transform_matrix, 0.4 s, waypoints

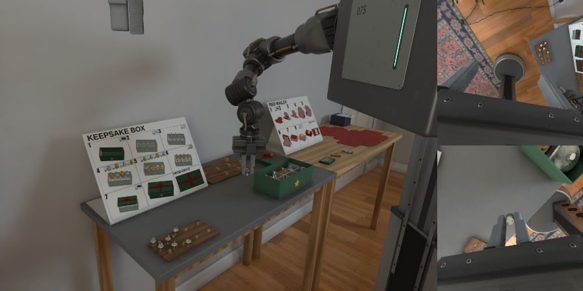R 287 -390 133, 0 0 -100, -100 2 0, 16. L 570 118 573, 1 0 -100, 0 -100 0, 110. Base. Camera 484 586 546, -9 -95 -31, -100 9 3
right matrix: -0.019 -1.000 -0.002 0.287 -1.000 0.019 0.002 -0.390 -0.001 0.002 -1.000 0.133; gripper: 0.016
left matrix: 1.000 -0.002 0.006 0.570 -0.002 -1.000 -0.001 0.118 0.006 0.001 -1.000 0.573; gripper: 0.110
base: 0.000 0.000 0.000

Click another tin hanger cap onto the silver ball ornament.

right matrix: -0.182 -0.983 -0.001 0.173 -0.983 0.182 0.003 -0.500 -0.003 0.001 -1.000 0.123; gripper: 0.000
left matrix: 1.000 -0.002 0.007 0.570 -0.002 -1.000 0.001 0.118 0.007 -0.001 -1.000 0.574
